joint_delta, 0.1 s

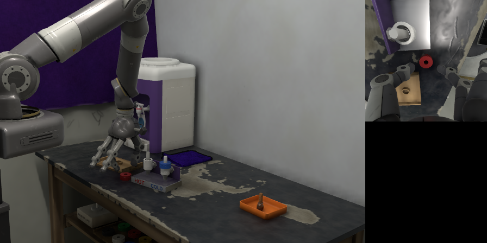R joints 24 54 41 113 -72 44 -130, 539 81 60, 0 0 -100, -100 7 0, 55, tips 0 -40 176, 30 124 157, 0 38 178, -30 125 157. Torso joints 830. Base. Camera -641 -1147 635, 75 61 -24, 64 -77 2

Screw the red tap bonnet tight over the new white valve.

R500502498500499498501501t500499500i500500501m500500500r500500500 B500500500
